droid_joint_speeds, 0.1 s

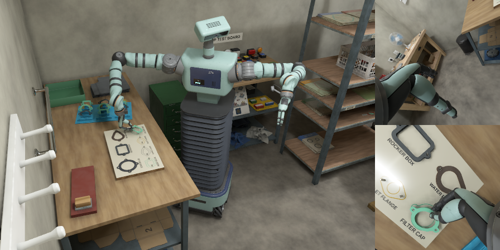R joints 69 93 -88 104 -93 69 -126, 389 -379 46, -42 62 -67, 40 -54 -74, 0, tips 13 34 104, 18 43 105, 3 44 105. L joints -50 75 66 131 106 -74 39, 322 458 224, 0 0 -100, -100 0 0, 81, tips 13 10 103, 18 -89 104, 3 -89 105. Torso joints 213. Base. Camera 1857 388 1126, -81 -23 -54, -28 96 1

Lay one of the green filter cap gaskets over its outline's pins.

[-0.06, -0.05, -0.01, -0.05, 0.00, -0.07, 0.00, 1.00, 0.000, 0.000, 0.000, 0.000, 0.000, 0.000, 0.000, 0.000, 0.000, 0.00, 0.00, 0.00, 0.00, 0.00, 0.00, 0.00, 0.00, 0.000, 0.000, 0.000, 0.000, 0.000, 0.000, 0.000, 0.000, 0.000, 0.000, 0.000, 0.000, 0.00]
